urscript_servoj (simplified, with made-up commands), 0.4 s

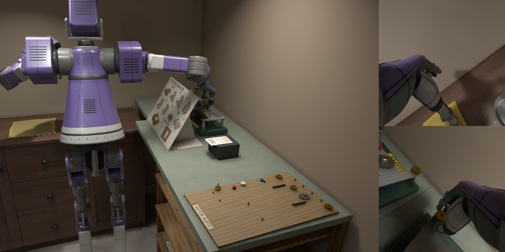R joints 104 113 -112 99 48 -53 73, 239 -668 109, -1 0 -100, 39 -92 0, 26, tips 15 26 124, 24 67 126, 6 67 125, -10 41 62. L joints 68 42 -41 116 44 -98 48, 495 175 246, 0 0 -100, -100 0 0, 96, tips 15 12 123, 21 -106 124, 4 -106 125, -13 -107 122. Torso joints 515. Base. Camera -1455 -59 725, 88 -26 -39, -27 -96 4
right: servoj([1.8145, 1.9643, -1.9474, 1.7332, 0.8415, -0.9293, 1.2798])
right: rq_move(186)
right: set_thumb([0.015, 0.026, 0.124])
right: set_index([0.024, 0.067, 0.126])
right: set_middle([0.006, 0.067, 0.125])
right: set_ring([-0.010, 0.041, 0.062])
left: servoj([1.1887, 0.7414, -0.7111, 2.0300, 0.7701, -1.7159, 0.8314])
left: rq_move(0)
left: set_thumb([0.015, 0.012, 0.123])
left: set_index([0.021, -0.106, 0.124])
left: set_middle([0.004, -0.106, 0.125])
left: set_ring([-0.013, -0.107, 0.122])
set_torso([0.515])
set_base([0.000, 0.000, 0.0000])

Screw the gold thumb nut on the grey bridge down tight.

right: servoj([1.8340, 1.9625, -1.9522, 1.7353, 0.8302, -0.9669, 1.3291])
right: rq_move(242)
right: set_thumb([0.016, 0.041, 0.120])
right: set_index([0.023, 0.059, 0.123])
right: set_middle([0.006, 0.061, 0.123])
right: set_ring([-0.010, 0.040, 0.062])
left: servoj([1.1940, 0.7405, -0.7100, 2.0318, 0.7707, -1.7201, 0.8318])
set_torso([0.514])
set_base([0.000, 0.000, -0.0001])
